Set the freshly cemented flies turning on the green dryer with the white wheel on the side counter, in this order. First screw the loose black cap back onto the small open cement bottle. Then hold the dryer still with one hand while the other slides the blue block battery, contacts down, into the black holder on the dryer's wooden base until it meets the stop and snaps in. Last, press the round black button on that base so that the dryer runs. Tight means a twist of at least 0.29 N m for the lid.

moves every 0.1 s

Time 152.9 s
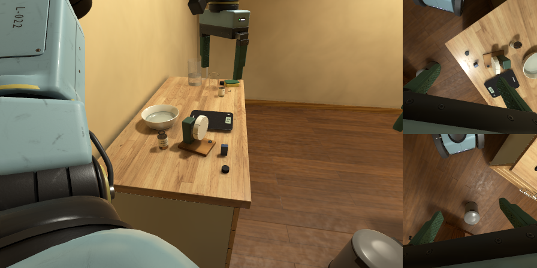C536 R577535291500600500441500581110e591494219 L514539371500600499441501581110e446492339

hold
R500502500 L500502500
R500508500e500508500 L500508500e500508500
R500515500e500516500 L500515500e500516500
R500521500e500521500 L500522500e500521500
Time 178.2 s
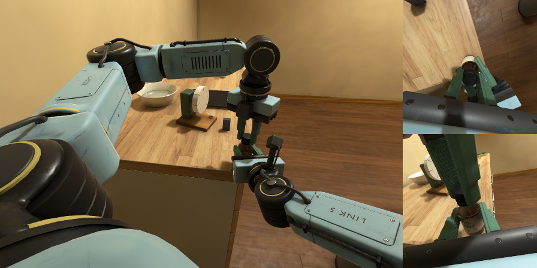C536 R532586359492521597600500508038e576548247 L532580354500600499575499434027e457531354

R500500500500499500500 L500500500500499500500
hold
hold
hold
hold
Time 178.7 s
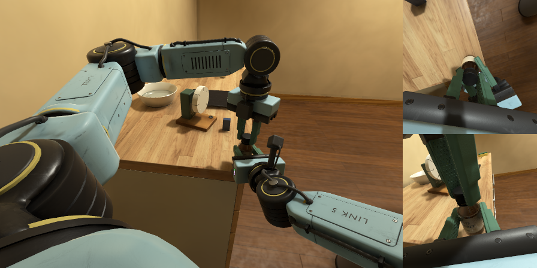C536 R532586358490521597600500510038e576548247 L532580354500600499576499435027e457531354

L500500500500500500500
L500501500500503500500
L500502500500507500500
L500502500500510500500
R500500500500500500500 L500500500500499500500
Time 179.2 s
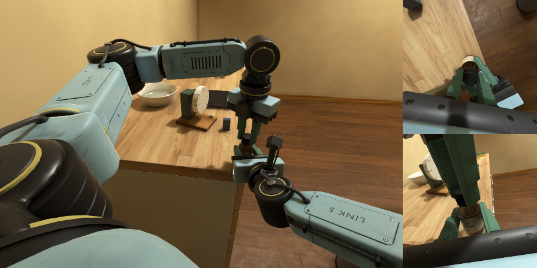C536 R532586358493521597600500507038e576548248 L532580354500600499571499430027e457531354

hold
hold
hold
hold
R500500500500501500536
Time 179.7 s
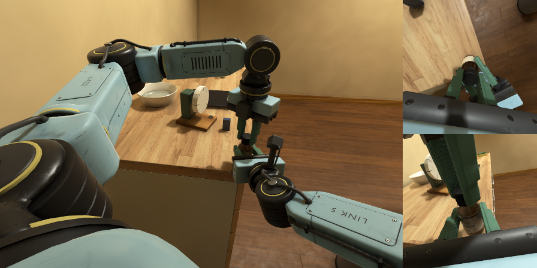C536 R532586358491521597600500509038e576548247 L532580354500600499573499432027e457531354

hold
hold
hold
hold
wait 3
R500500499
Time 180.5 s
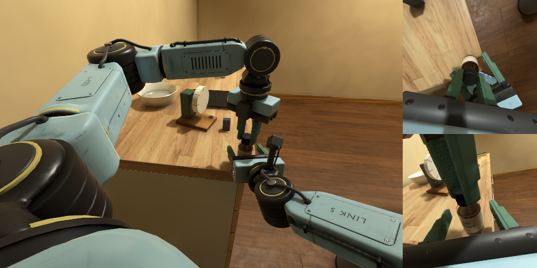C536 R532586358492521597600500508074e576548247 L532580354500600499574499433027e457531354

R501497491
R502494482
R503491473
R503489469
R503490472
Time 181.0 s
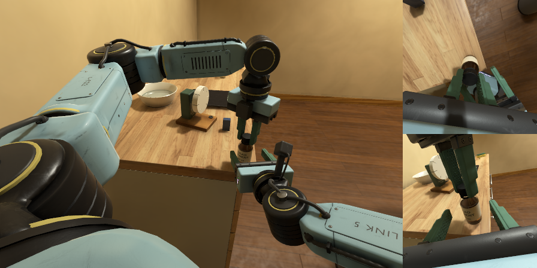C536 R532583349492521597600500508074e584543243 L532580354500600499574499433027e457531354

R502493479 L500499500
R501496489 L498489502500499500500
L494476505500497500500
L484465512500492500500
L474459519500486500500
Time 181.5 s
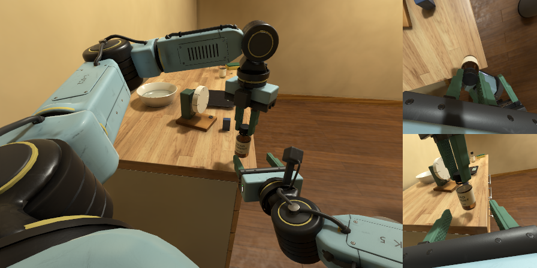C536 R533581342492521597600500508074e587541240 L530573356500600499576499435027e455529354

L464462527500482500500
L458471532500481500500
L454483536500480500500
L451492538500480500500
L451497538500481500500
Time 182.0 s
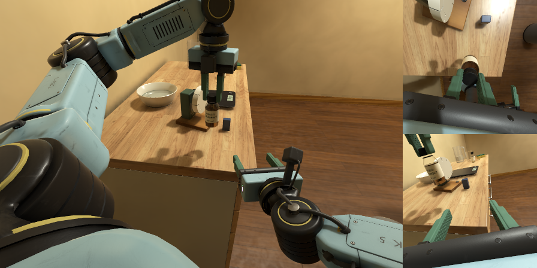C536 R533581342492521597600500508074e587541240 L506558374501600499595499468027e441529350

L451499539500481500500
L451501538500481500500
L450501538500481500500
L451506538501481501500
L454513537501481501500
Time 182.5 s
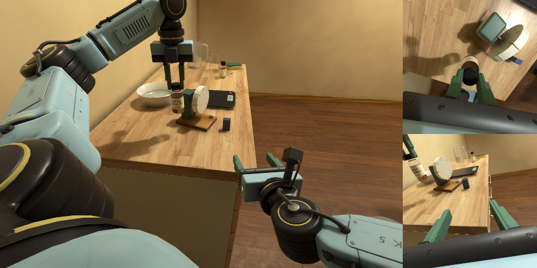C536 R533581342492521597600500508074e588541240 L480559395501600499600499503027e430532346

L458524534500481500500
L463532529500482500500
L473534522501486500500
L483530514501491500500
L492525507500495500500
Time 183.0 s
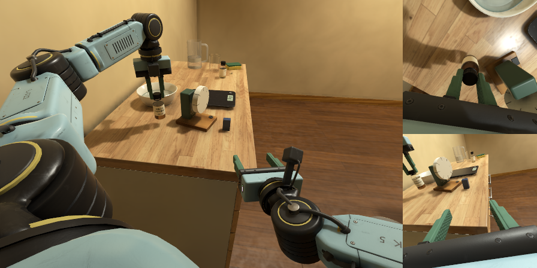C536 R533581342492521597600500508074e588541240 L463573408501600500595499530027e426535344

L497520503
L500512501
hold
hold
hold
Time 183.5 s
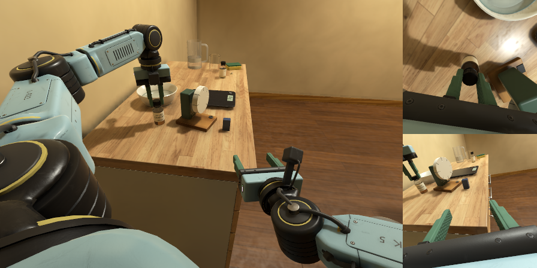C536 R533581342492521597600500508074e587541240 L461580409501600500595499533027e426535344

R498499489499501500536 L501500500500500500540
R495499478498503500500 L501501500500500500540
R492499469497504500500 L500500500500500500540
R491500468497505500500 L500498500500500500530
R493504482498504500500 L501486500500499500500
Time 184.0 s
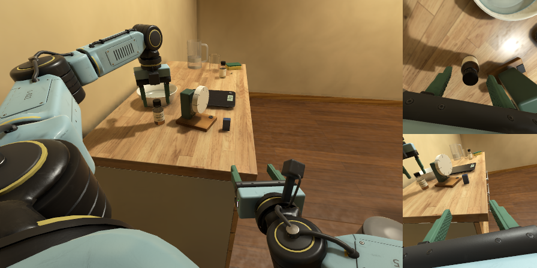C536 R530581330497525597600500503074e590539238 L462579409501600500594499533075e426535344

R496509500499502500500 L505474501501497501500
R498508505499501500500 L518466504503487504500
L533464507504476507500
L544469508506469508500
L548476509508466508500
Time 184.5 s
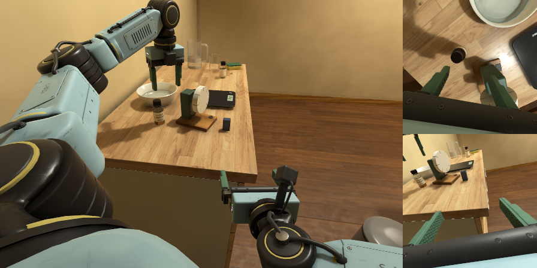C536 R529583330499526597600500501110e588541240 L474563412492600504580504560077e439531350

L546482509509467507500
L541487508509470506500
L527500506507480504500
L513512504504490502500
L502512503502496501500
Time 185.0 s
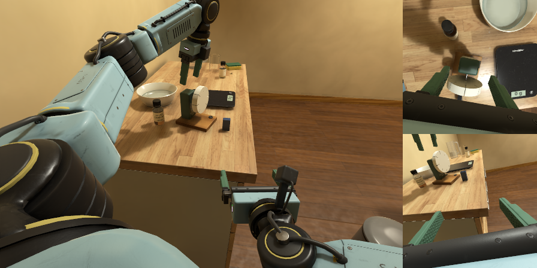C536 R529583330499526597600500501110e588541240 L492561415479597510546500589077e458529354

L500505501
hold
hold
hold
L500500500
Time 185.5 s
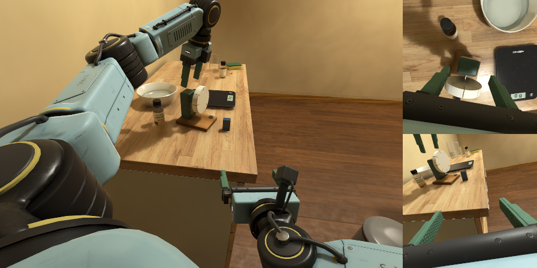C536 R529583330499526597600500501110e588541240 L492562415478597511545500589077e458529354

L499505499
L497515499e491503499
L495524499
L495529500
L496529500
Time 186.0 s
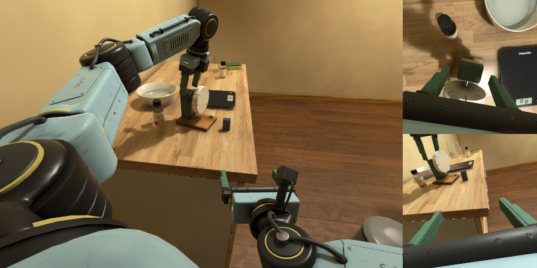C536 R529583330499526597600500501110e588541240 L490571415478597511545500589077e454532354

L497524501500501500500
L498515501
L499506500
hold
L500500500
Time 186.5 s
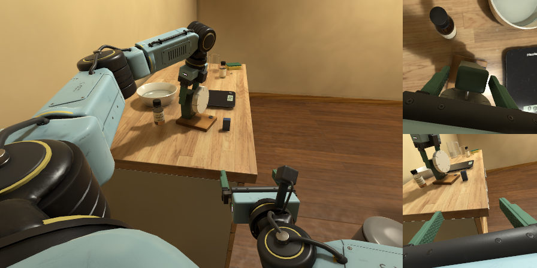C536 R529583330499526597600500501110e588541240 L489578415478597511546500589077e452535354

hold
L500500500500500500460
L500500500500500500460
L500500500500500500460
L500500500500500500460
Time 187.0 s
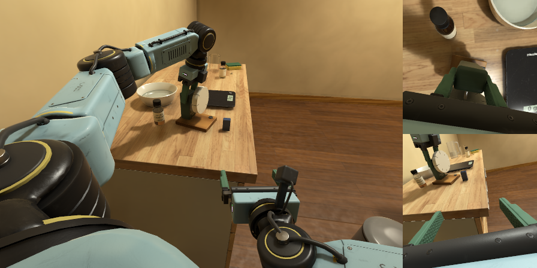C536 R529583330499526597600500501110e588541240 L489578415478597511546500589050e452535354

L500500500500500500490
L500500500500500499490
L500500500500500499490
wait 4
L501488500500501499500
L502474498500502499500
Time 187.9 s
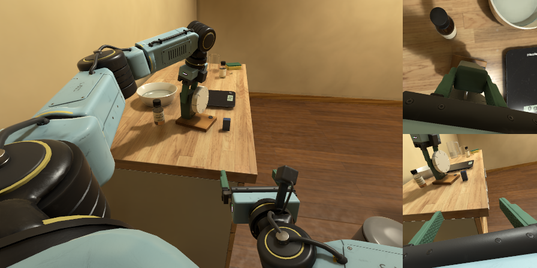C536 R529583330499526597600500501110e588541240 L489577415478597511546500589050e452534353

L505458494500507499500
L508447489499511499500
L511442487499514499500
L512442485500516499500e504471497
L517447480500518499500e501464494
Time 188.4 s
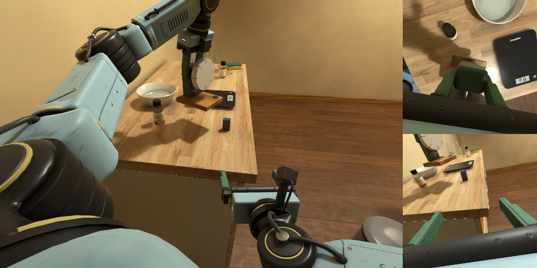C536 R529583330499526597600500501110e588541240 L494550410483598514564501577050e454524353

L522453472500519499500e499464492
L530468463500519500500e499474493
L535483458500518500500e499484495
L538495455500517500500e500485495
L539502454500517499500e503486496
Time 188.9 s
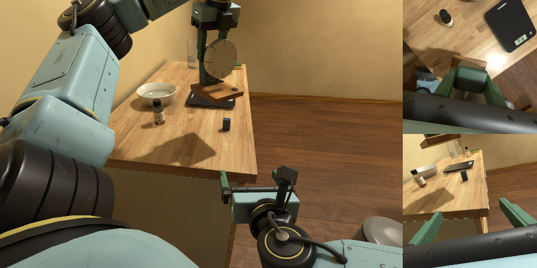C536 R529583330499526597600500501110e588541240 L510536391489598519586500551050e454511350

L536515457500518500500e503497499
L532529463500519500500e502505502
L525543472500519500500e499512504
L518551480500518500500e497517505
L513554485501516500500e497519505
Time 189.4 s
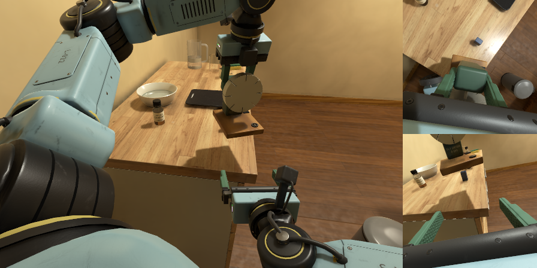C536 R529583330499526597600500501110e588541240 L525554373496597523598500519050e454514351

L512551488501514500500e498517504
L508542491500510500500e499514503
L505532494500506500500e501513503
L503523497500503500500
L502517499
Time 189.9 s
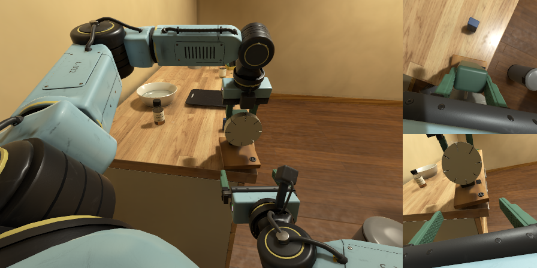C536 R529583330499526597600500501110e588541240 L528575369500597524600500503050e454522352

R500500500 L500509500
hold
hold
hold
L500500500500501500526
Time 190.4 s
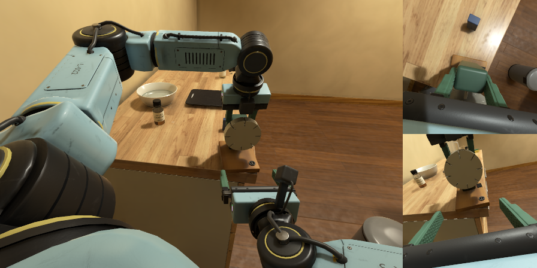C536 R529583330499526597600500501110e588541240 L528578369500597524600500502050e454523353

hold
hold
hold
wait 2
L500499499
L500490498
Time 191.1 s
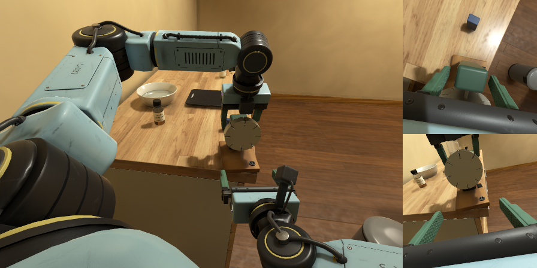C536 R529583330499526597600500501110e588541240 L528577369500597524600500502076e454523353

L500479499
L498474511502502500500
L495477526504505500500
L493493540505508500500
R500501502 L492510548506509500500
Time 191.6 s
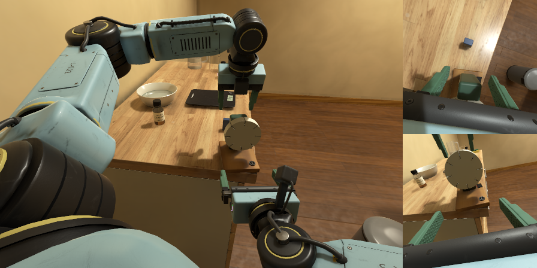C536 R529583330499526597600500501110e588541240 L526569381503596529600499493076e452522352

R499506511 L493520547506508500500
R499511521 L495523540505507500500e496506500
R499513523 L498522526504505500500
R499511520 L500518512
R499506511 L500511504
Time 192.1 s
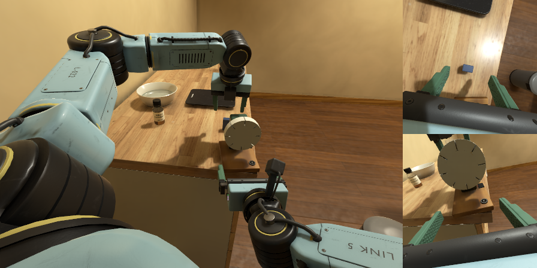C536 R529588340499526597600500501110e583545243 L524579396505593535599500484076e451525352

L500504501
R500500500
hold
R500501502 L500502500500500500474
R501506511 L499509501499500500500
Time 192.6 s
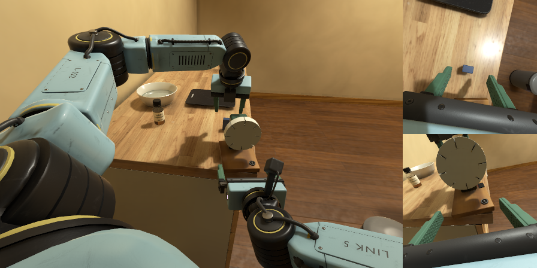C536 R529589341499526597600500501110e582545244 L524580396506593535599500484062e451525353

R501512521500499500500e489515505 L498517503
R500514524e488521504 L499524504498500500500
R500513520e488518504 L499527504498500500500
R500508511e492509503 L500523503498500500500
R500503504e497502501 L501517503
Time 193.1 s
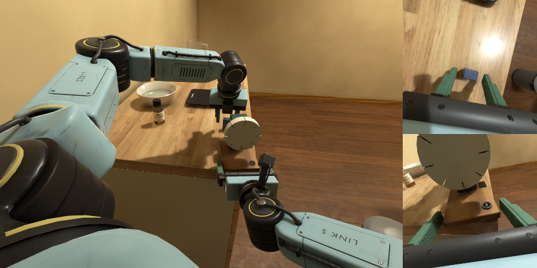C536 R529594351499526597600500501110e577553246 L524592398505595532599500485050e452529353

Re500502499 L501509501
L500503500
hold
hold
R500500500500500500460 L500500500500500500460
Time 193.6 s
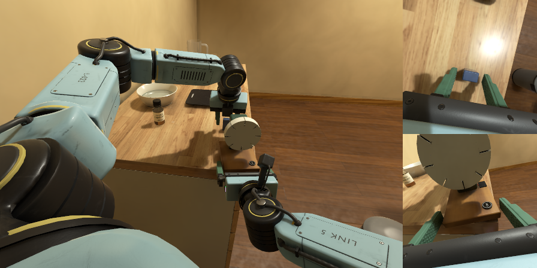C536 R529595351499526597600500501110e576554246 L524594398505594532599500485050e452529353

R500500500500500500460 L500500500500500500460
R500500500500500500460 L500500500500500500460
R500500500500500500490 L500500500500500500472
R500500500500500500490
R500500500500500500490
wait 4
L500488500500498500500
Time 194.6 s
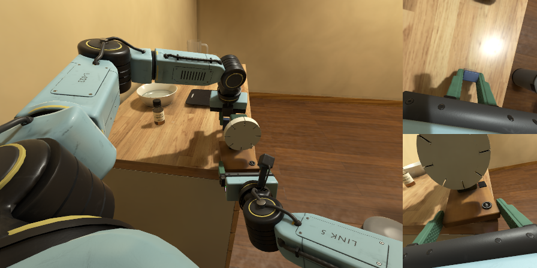C536 R529595351499526597600500501100e576554246 L524593398505595532599500485026e452529353

L500474499499495500500
L503462495497486499500
L506457491495477498500
L509459488494470498500
L510465485494466499500e525481499
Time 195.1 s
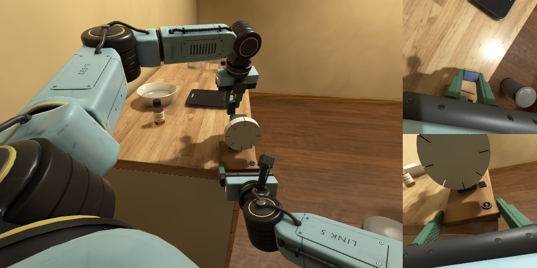C536 R529595351499526597600500501100e576554246 L527573394497597525597497523026e457523353

L514475481496465499500e527481498
L518482478497465500500
L522491474497465501500
L525498471498465501500
L524504471500465502500
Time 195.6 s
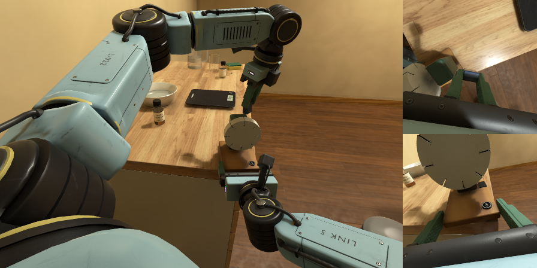C536 R529595351499526597600500501100e576554246 L538567380482597514564501577026e474517352

L522510473500465503500
L519518478501465504500e532502494
L514526482502466504500
L506531485503470504500
L497532489502475504500
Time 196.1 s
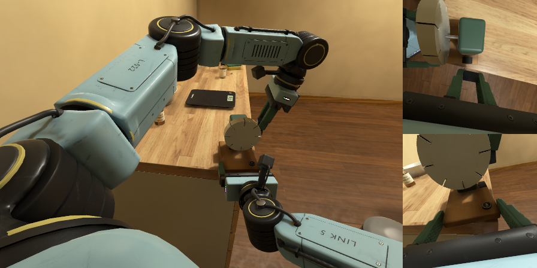C536 R529595351499526597600500501100e576554246 L545578370470595503513501599026e489520350

L489525494501484502500
L485516497
L489508499500499500500
hold
hold
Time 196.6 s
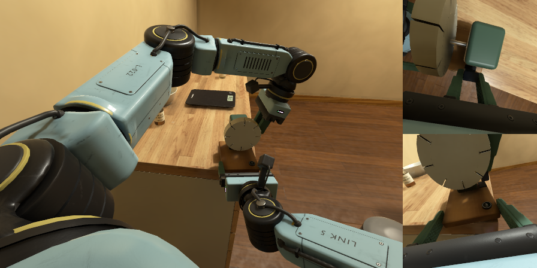C536 R529595351499526597600500502100e576554246 L540586368468595499498500600026e486523351

hold
hold
L498501501500499500500
L496502502
L495503502
L496503501
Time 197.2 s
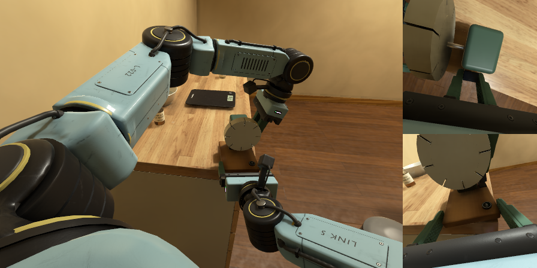C536 R529595351499526597600500502100e576554246 L539587369468595499497500600026e485524352

L498503501
L499504501
L500504500
L500504500
L500503500
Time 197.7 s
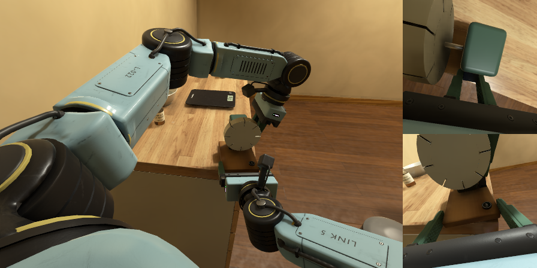C536 R529595351498526597600500502100e576554246 L538589369468595499497500600026e484525352

L500503500
L500505500
L500506500
L500507500
L500509500500499500500
L500510500
L500511501e500501500
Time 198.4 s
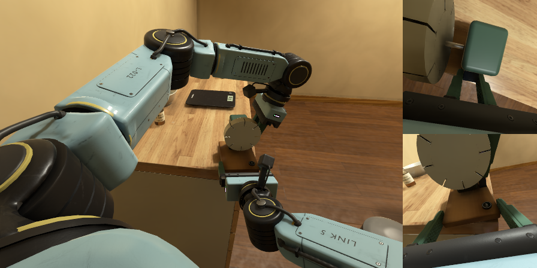C536 R529595351498526597600500502100e577554246 L538589369467594499497500600026e485525352

L500512501
R500501501500500500500 L500501501500500500500
hold
hold
hold
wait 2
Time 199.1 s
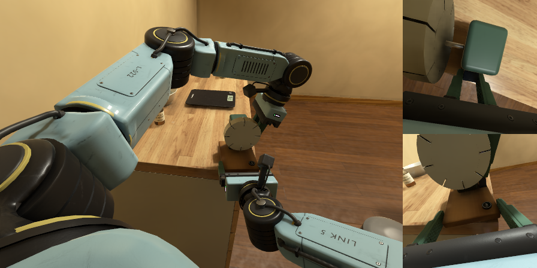C536 R529595351498526597600500502100e576554246 L538589369466594498497501600026e485524352

L499501500501500499523
hold
hold
L501500500500500499500
hold
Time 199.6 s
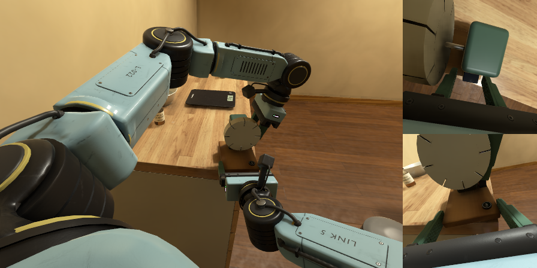C536 R529595351498526597600500502100e576554246 L538589369467595499497500600049e484524352

hold
R500501500500500500510 L506488500
L511474501500503500500
L513462500498513498500
R500498499 L510457500497523496500
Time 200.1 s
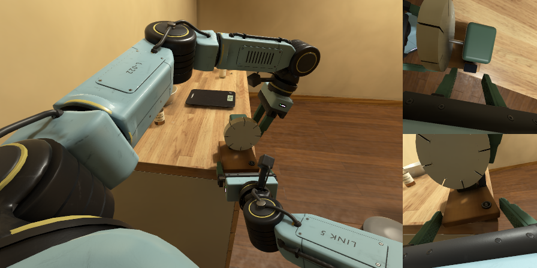C536 R529595351498526597600500502110e576554246 L542580369469595500505501600049e486521350

R500494492 L505459500497530495500
R501488483 L500465500497534495500
R501480475 L497470500497536496500
R501473471 L495472500498537496500
R501471471 L492475498500537497500e477490501
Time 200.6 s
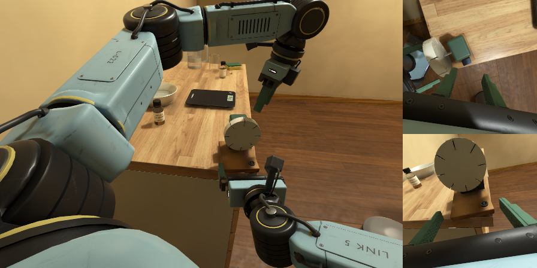C536 R529587341498526597600500502110e584548242 L542561369482598511563503578049e479515351

R501472475 L488480497501537498500e473493501
R501477481 L482489496502537499500e467499502
R501484487 L477496494502536500500
R500491494 L475501494503534501500
R500497498 L477505495503530501500
